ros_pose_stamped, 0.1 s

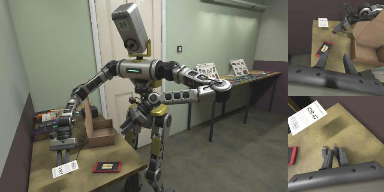R 598 -74 16, 46 41 -79, 66 -75 0, 21. L 383 119 155, 54 -54 -64, -71 -71 0, 46. Base. Camera 892 573 523, -80 -52 -29, -53 85 -3
right_pose: {position: {x: 0.5978, y: -0.0744, z: 0.0156}, orientation: {x: -0.884, y: -0.334, z: -0.305, w: 0.117}}
right_gripper: {position: 0.0206}
left_pose: {position: {x: 0.3827, y: 0.1192, z: 0.1546}, orientation: {x: 0.837, y: -0.347, z: 0.390, w: 0.163}}
left_gripper: {position: 0.0463}
base: {forward: 0.0000, left: 0.0000, turn_left: 0.000}

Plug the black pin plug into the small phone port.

right_pose: {position: {x: 0.5978, y: -0.0744, z: 0.0146}, orientation: {x: -0.884, y: -0.333, z: -0.305, w: 0.117}}
right_gripper: {position: 0.0000}
left_pose: {position: {x: 0.3827, y: 0.1195, z: 0.1545}, orientation: {x: 0.837, y: -0.347, z: 0.390, w: 0.163}}
base: {forward: 0.0002, left: 0.0000, turn_left: 0.000}
